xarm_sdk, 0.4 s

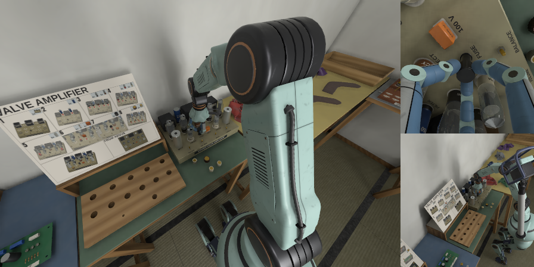R 450 -75 97, -1 0 -100, -45 90 1, 19, tips 0 -18 145, 13 8 146, -16 9 146. Base. Camera 43 170 629, 55 -34 -77, -52 -85 0
arm.set_servo_cartesian([450.3, -74.8, 97.1, 179.5, -0.4, -153.5])
arm.set_gripper_position(111)
arm.move_thumb(0.0, -18.4, 145.5)
arm.move_index(13.0, 7.6, 146.0)
arm.move_middle(-16.1, 8.7, 146.1)
base.move(0.0, 0.0, 0.0)

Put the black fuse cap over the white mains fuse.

arm.set_servo_cartesian([450.1, -74.7, 99.2, 179.5, -0.4, -153.5])
arm.set_gripper_position(21)
arm.move_thumb(0.0, -6.8, 140.7)
arm.move_index(-2.0, -1.4, 138.0)
arm.move_middle(-0.1, 0.3, 137.6)
base.move(-0.1, 0.2, 0.0)
